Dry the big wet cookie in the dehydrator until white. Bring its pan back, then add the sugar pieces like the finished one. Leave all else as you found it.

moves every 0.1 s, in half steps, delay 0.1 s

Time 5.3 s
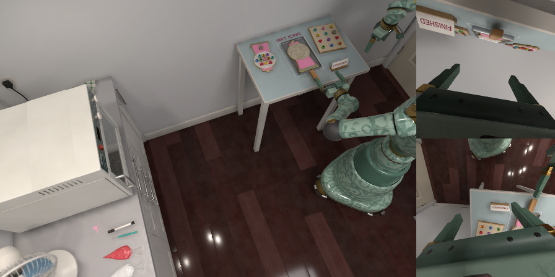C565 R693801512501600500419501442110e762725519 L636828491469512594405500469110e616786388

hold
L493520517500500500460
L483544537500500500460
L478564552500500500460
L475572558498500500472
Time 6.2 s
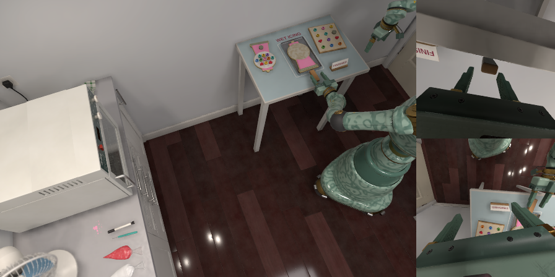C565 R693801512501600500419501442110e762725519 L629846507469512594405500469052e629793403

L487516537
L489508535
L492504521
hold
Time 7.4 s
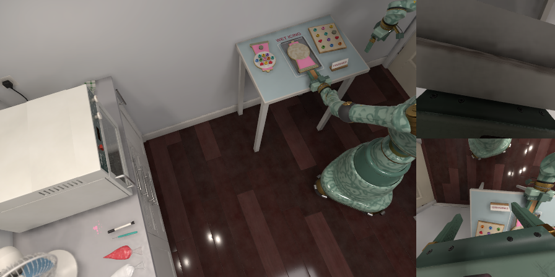C565 R693801512501600500419501442110e762725519 L626851517469513594405500469028e639794413

L500476498e476488494
L500470496e477490490
L500462494506500502500e473490486
L502450494
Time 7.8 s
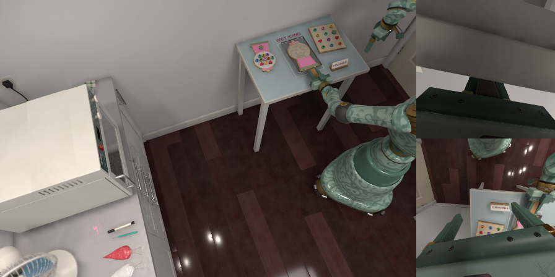C565 R693801512501600500419500442110e762725518 L626847517469515594405500469028e635791411

L503448492
L505448492
L503452492
L502458494
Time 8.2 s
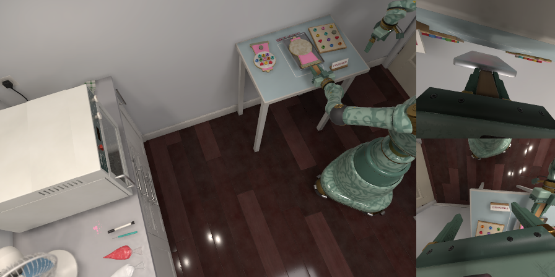C565 R693801512501600500419500442110e762725518 L626836515469515594405500469028e626787406

L502472496
hold
hold
hold
L496488476504498502500
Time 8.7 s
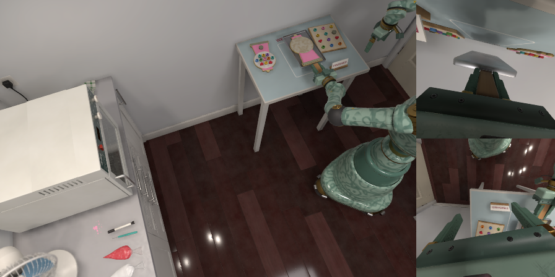C565 R693801512501600500419500442110e762725518 L627833514469514594405500469028e624786405

L490482449
L484476426506496502500e461490443
R500498496 L485474418506494500500e461488439
L483472414506494500500
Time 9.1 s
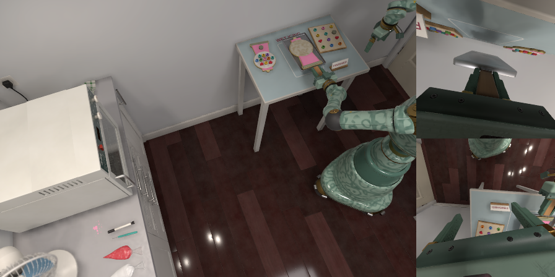C565 R693801512501600500419500442110e762725519 L625831506468514594405499467028e619785398

L483474416506496502500
L483472414506496502500
L483474414504496502500
L483472414504494502500
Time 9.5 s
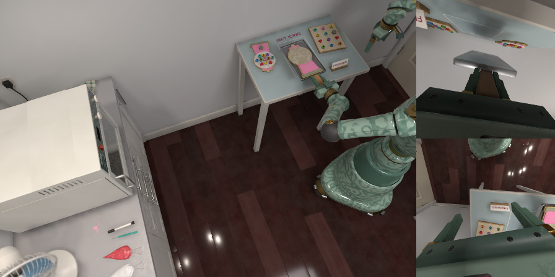C565 R693801512501600500419500442110e762725519 L621826488464513592407500464028e612782383

L483474414
L483474414506496502500
L483474414506494502500
L483474414
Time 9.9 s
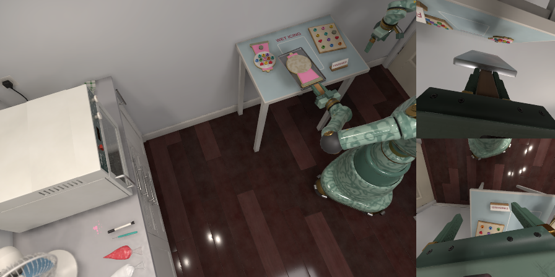C565 R693801512501600500419500442110e762725519 L618822470461513591408499461028e608776367

L483474414504496500500e491458435
L483472414504494502500
L483472414504494502500
L483474414504494502500
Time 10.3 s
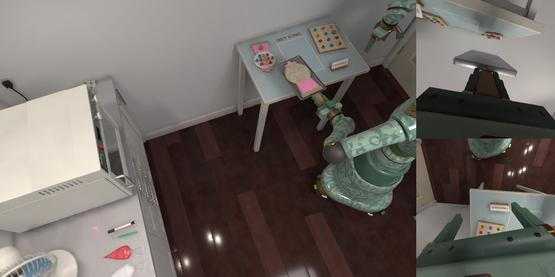C565 R693801512501600500419500442110e762725519 L613816450456513589410499456028e606766349

L483474414
L483474414506494502500
L483474412504494502500
L483474412504494502500
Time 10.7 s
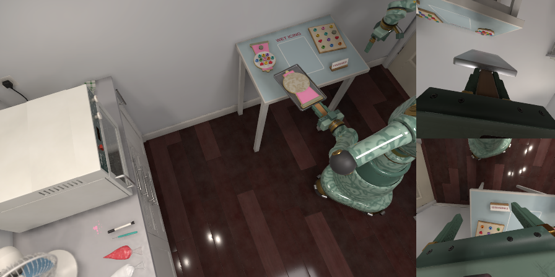C565 R693801512501600500419500442110e762725519 L610812434454512588411500454028e607758340

L481474414504494502500
L481474414504494502500
L483474414504494502500
L483474412
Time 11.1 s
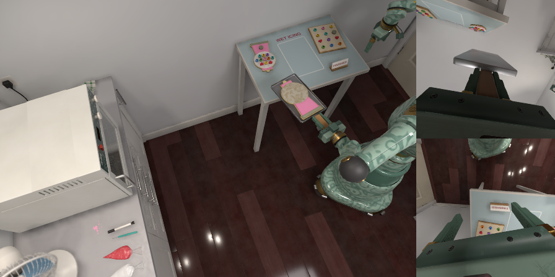C565 R693801512501600500419500442110e762725519 L607808416450512586413500450028e610745329

L483474412504494502500
L483476416
L485476420504494502500
L487480435
